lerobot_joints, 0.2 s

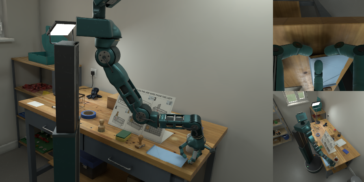R joints 20 29 67 23 -78 143, 529 -120 8, -22 5 -97, -92 -33 19, 28, tips 0 -22 136, 19 11 137, -19 11 136. Torso joints 796. Base. Camera 64 -1177 704, 14 95 -28, 99 -12 7
{"j1.pos": 19.6, "j2.pos": 29.5, "j3.pos": 67.1, "j4.pos": 22.8, "j5.pos": -77.8, "j6.pos": 142.5, "grip.pos": 19, "thumb_x.pos": 0.0, "thumb_y.pos": -22.3, "thumb_z.pos": 136.5, "index_x.pos": 19.1, "index_y.pos": 11.0, "index_z.pos": 136.9, "middle_x.pos": -19.0, "middle_y.pos": 11.0, "middle_z.pos": 136.0, "t1.pos": 796.4, "forward.pos": 0.0, "left.pos": 0.0, "turn_left.pos": 0.0}

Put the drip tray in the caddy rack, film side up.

{"j1.pos": 19.6, "j2.pos": 29.3, "j3.pos": 66.2, "j4.pos": 22.9, "j5.pos": -76.8, "j6.pos": 142.1, "grip.pos": 19, "thumb_x.pos": 0.0, "thumb_y.pos": -22.2, "thumb_z.pos": 136.4, "index_x.pos": 19.0, "index_y.pos": 11.0, "index_z.pos": 136.9, "middle_x.pos": -19.0, "middle_y.pos": 10.8, "middle_z.pos": 136.1, "t1.pos": 796.4, "forward.pos": -0.1, "left.pos": 0.0, "turn_left.pos": 0.0}
